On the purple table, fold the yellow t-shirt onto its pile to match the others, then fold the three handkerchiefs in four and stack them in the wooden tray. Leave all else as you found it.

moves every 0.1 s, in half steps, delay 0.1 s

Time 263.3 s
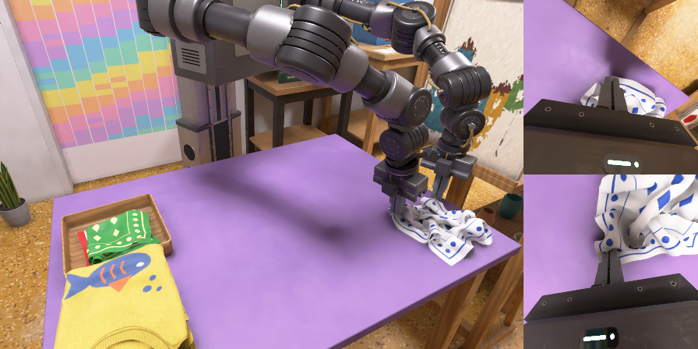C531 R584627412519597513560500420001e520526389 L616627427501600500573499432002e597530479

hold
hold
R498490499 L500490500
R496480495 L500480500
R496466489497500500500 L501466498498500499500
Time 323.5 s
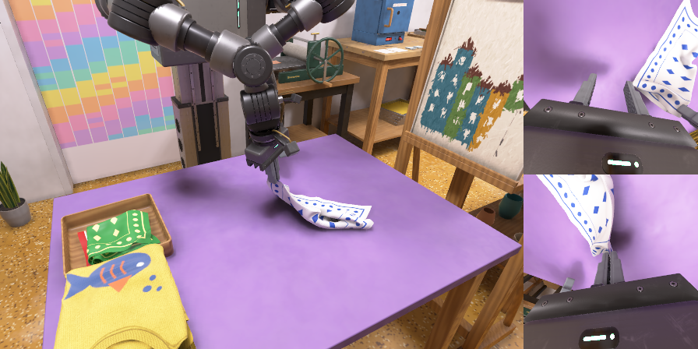C531 R508610422515597519440524423002e441516423 L515615465529593478499478402052e540511476

R505478504501500508500 L504496488502530484500
R506478505501500508500 L504496488502530484500
R506478505501500508500 L503496487501530486500
R508478509502500507500 L501496486499532484500e474494495
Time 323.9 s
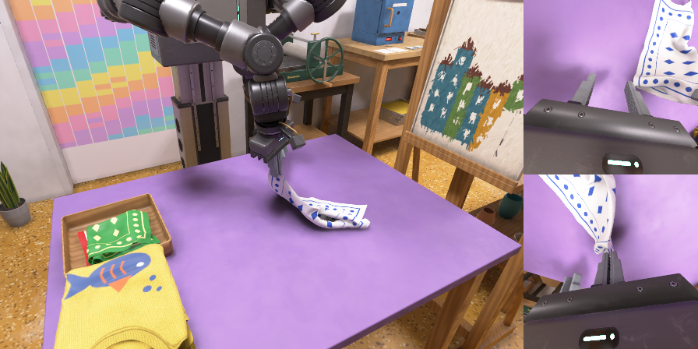C531 R509606423509598520439521424002e446512425 L516614463534590472474481405053e535510474

R508478506501500508500 L499496484499530484500e471490495
R508478506501500508500 L499496484499530484503
R508480506503500510500 L498496483501530486500
R510480507501500508500 L498496483501530486505
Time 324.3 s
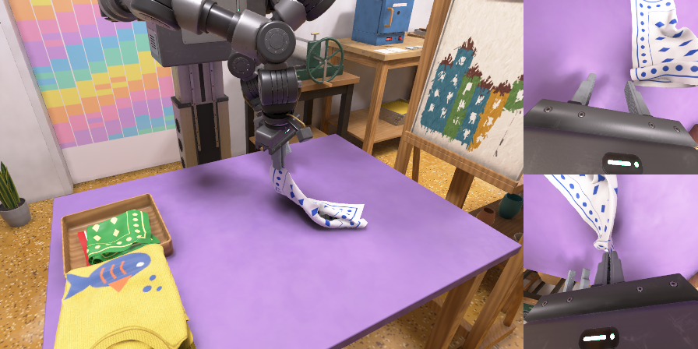C531 R510601424503598522438519424002e453509430 L516614459537586464450485415053e529509473

R510480507501500508500 L497498485501530486500
R510478507501500508500 L495498484501530486500
R510478507501500508500 L493496482499532484500
R512480507502498507500 L493496482499530484500
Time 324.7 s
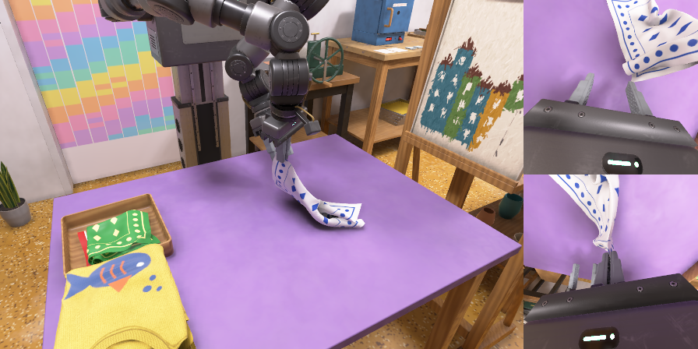C531 R512597426498597522437516424002e458507434 L515613456537583457433491426058e526509473

R509484505502498507500 L494498485500526487500
R509486505501500506500 L493500487500522490500
R506488505499500504500 L496500492500518493500
R505490504500500503500 L498498493500512493500e503508500
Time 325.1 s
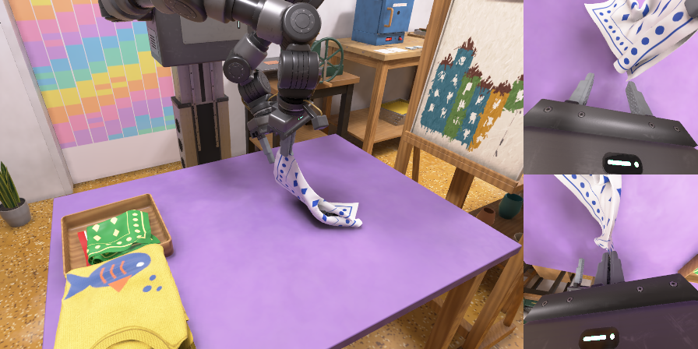C531 R514594427494597523437514424002e464506439 L514613453536579451420498439058e523509473

L498498496
L498500499500502500500
hold
hold
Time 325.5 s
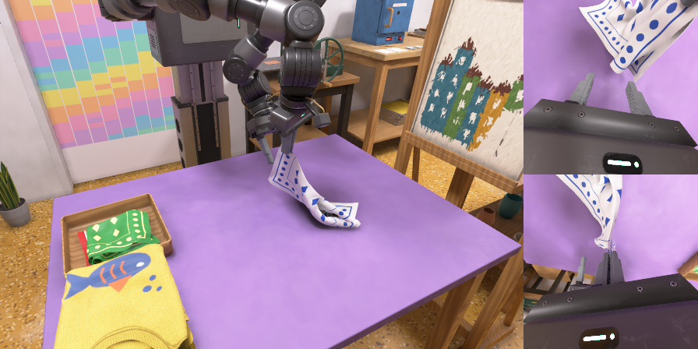C531 R515593427493597524437514424002e466506441 L513613452535579449418500443058e524511472

hold
hold
hold
hold
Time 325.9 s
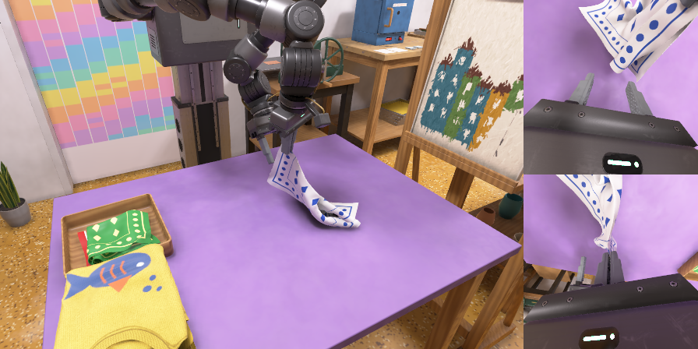C531 R515593427493597524437514424002e466506441 L513613452535579449418500443058e524510473

hold
hold
hold
hold
L500500500
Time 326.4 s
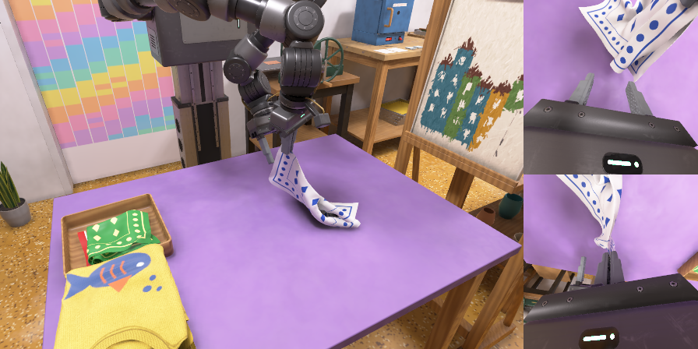C531 R515593427493597524437514424002e466506441 L513613452535579449418500443058e524510473

hold
hold
hold
hold
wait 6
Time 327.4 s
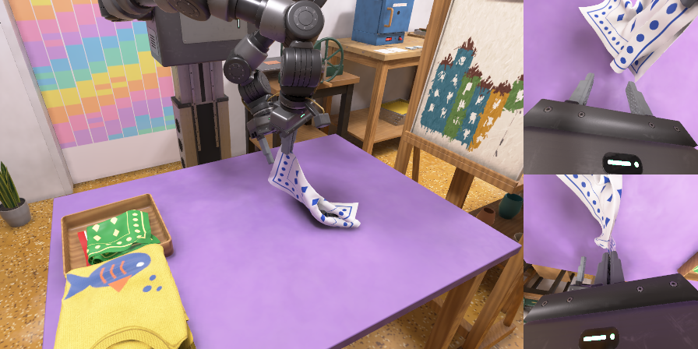C531 R515593427493597524437514424002e466506441 L513613452535579449418500443058e524510473

hold
hold
hold
hold
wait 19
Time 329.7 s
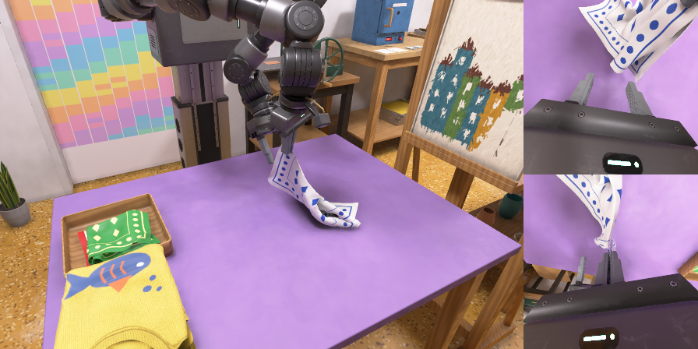C531 R515593427493597524437514424002e466506441 L513613452535579449418500443058e524510473

hold
hold
hold
hold
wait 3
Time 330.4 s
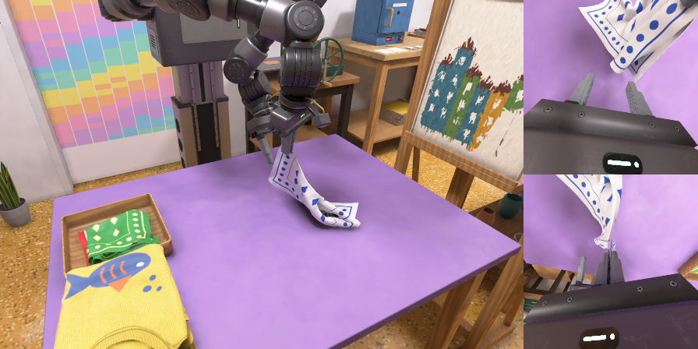C531 R515593427493597524437514424002e466506441 L513613452535579449418500443058e524510473

hold
hold
hold
hold
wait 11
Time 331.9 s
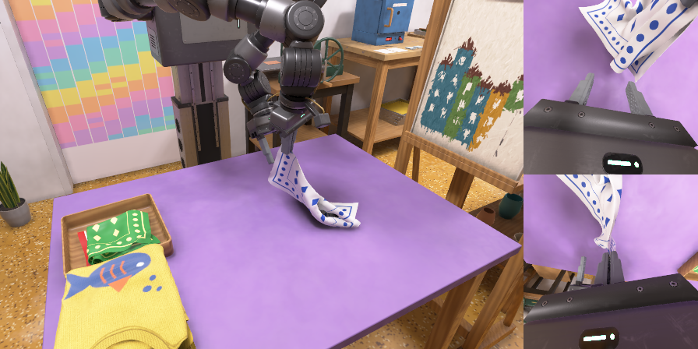C531 R515593427493597524437514424002e466506441 L513613452535579449418500443058e524510473

hold
hold
hold
hold
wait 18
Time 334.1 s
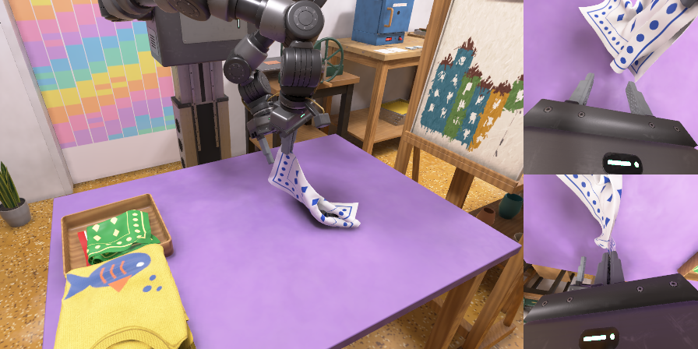C531 R515593427493597524437514424002e466506441 L513613452535579449418500443058e524510473

hold
hold
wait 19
L495498496498498499505
L490496493498496499512
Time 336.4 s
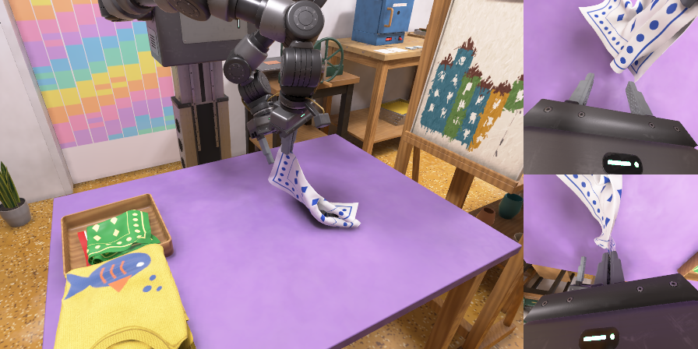C531 R515593427493597524437514424002e466506441 L513613452535579449418500443058e524510473

L484492488498496499500
L481490483498494496520
L480492477496492495500
L482494474495490496510
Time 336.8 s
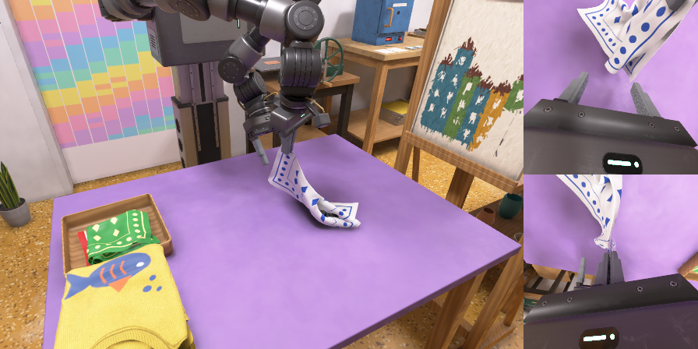C531 R515593427493597524437514424002e466506441 L511611449538578450420500440079e520510472

L487494475495490496500
L495496476495490496500e488516499
L501500478495492496500e497522498
L507502480495492496500
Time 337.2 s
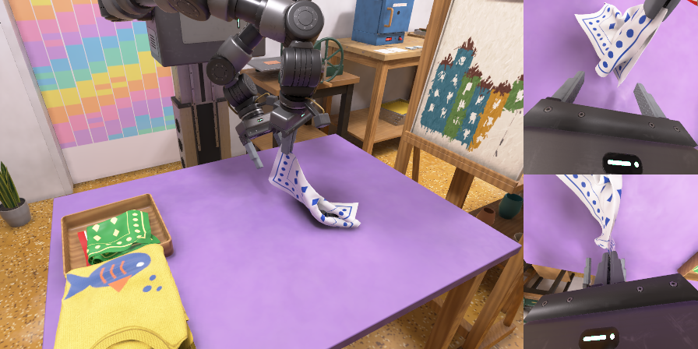C531 R515593427493597524437514424002e466506441 L508610444544575450425500434089e515513472

L512504481495494496500
L516508479497494498500
L519514479497494498500
L521516479497492498500
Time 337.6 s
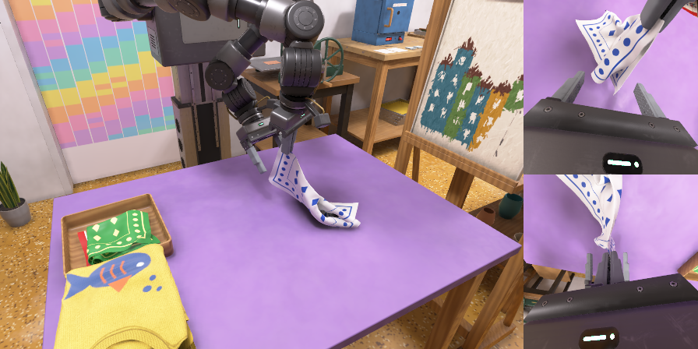C531 R515593427493597524437514424002e466506441 L510611440548572450428500431089e515515472

L522516481497494498500
L521514486497496498500
L519510489
L515506494498498499500
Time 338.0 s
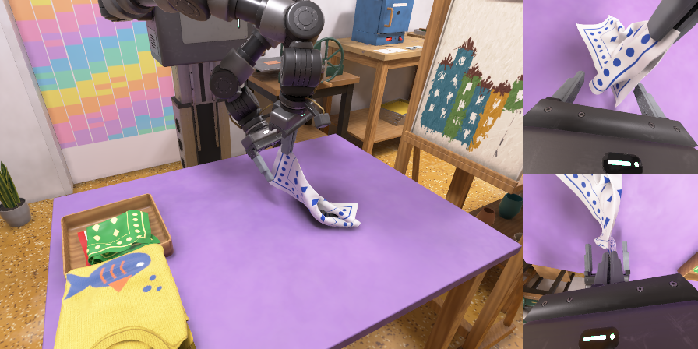C531 R515593427493597524437514424002e466506441 L515615436551571451431500428089e516519472

L510504497
hold
hold
hold
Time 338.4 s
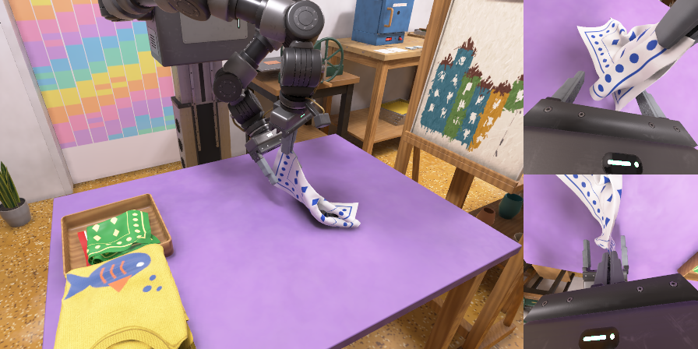C531 R515593427493597524437514424002e466506441 L517616435552570451432500427089e517520472

hold
L498500499500500500496
L498500499500500500492
L497500498
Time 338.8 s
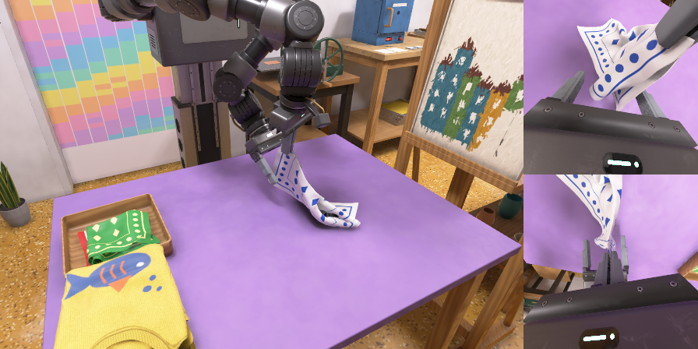C531 R515593427493597524437514424002e466506441 L517616435552570451432500427088e517520472

L495500496500500500492
L495500496
L498500496500500500492
L498500496
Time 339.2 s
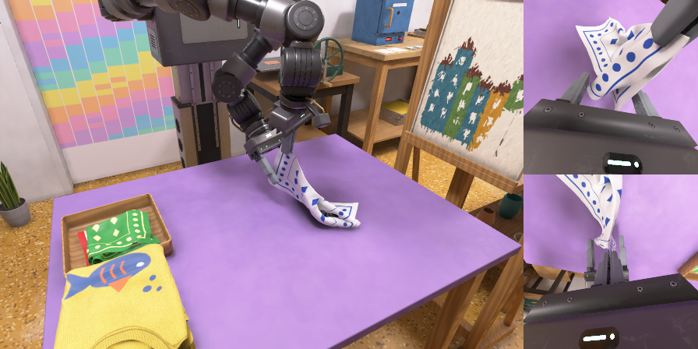C531 R515593427493597524437514424002e466506441 L516616434552570451432500427073e516520472

L498500496499500502492
L495500496
L496500495500500500492
hold
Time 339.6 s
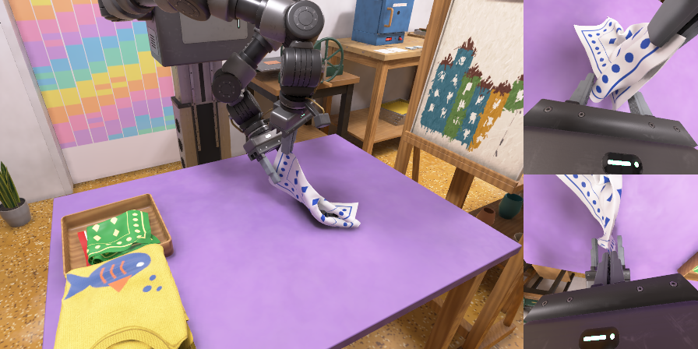C531 R515593427493597524437514424002e466506441 L516616433552570451432499427057e516520472

L498500496500500500492
hold
L497500498500500500492
L498500499
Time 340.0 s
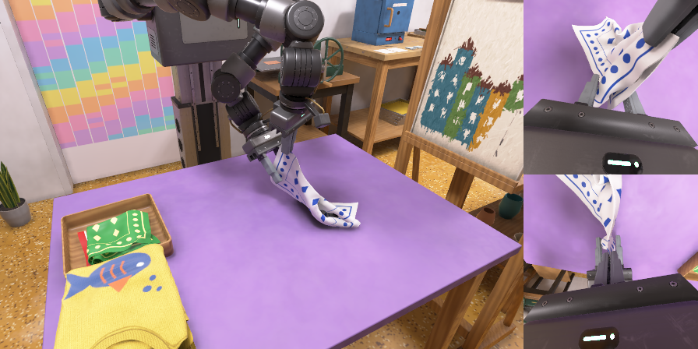C531 R515593427493597524437514424002e466506441 L515616433552570451432500427041e516520472

L500500500500500500492
hold
L500498500500500500496
hold
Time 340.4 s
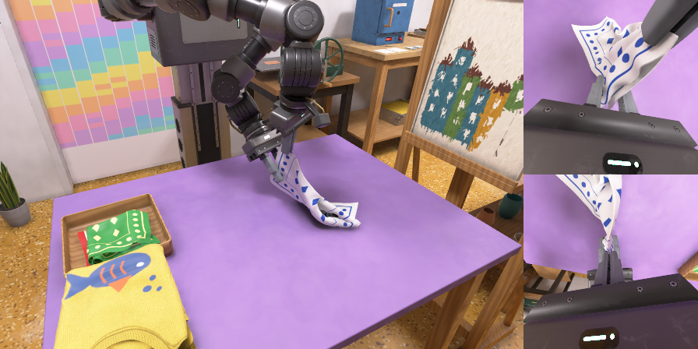C531 R515593427493597524437514424002e466506441 L515616432552570451432500427025e516520472

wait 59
L500500500
hold
hold
L500500500
hold
hold
hold
hold
hold
hold
hold
hold
hold
hold
hold
hold
hold
hold
hold
hold
hold
hold
hold
hold
hold
hold
hold
hold
hold
hold
hold
hold
hold
hold
hold
hold
hold
hold
hold
hold
hold
hold
hold
hold
hold
hold
hold
hold
hold
L500500500500500500495
hold
L501500498500500500492e507506500
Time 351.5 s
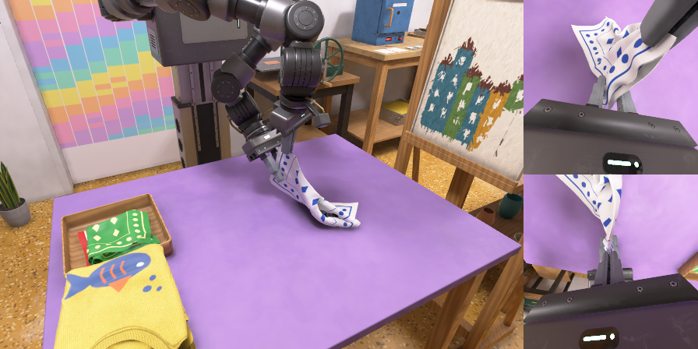C531 R515593427493597524437514424002e466506441 L515616432552570451432500427021e516520472

Le512512501
L501500498
L501500498
R499500502
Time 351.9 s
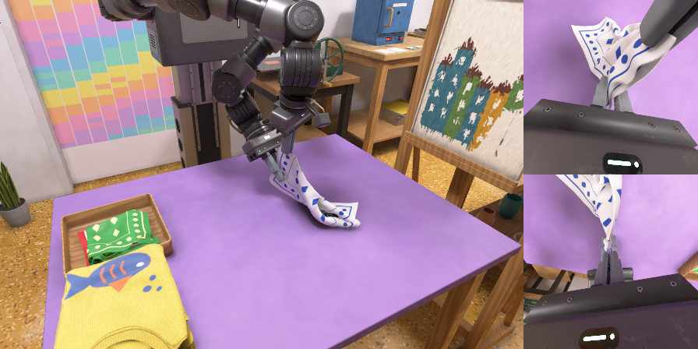C531 R515593427493597524437514424002e466505441 L515616432552570451432500427013e517521472

hold
hold
hold
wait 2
L500500500500500500495
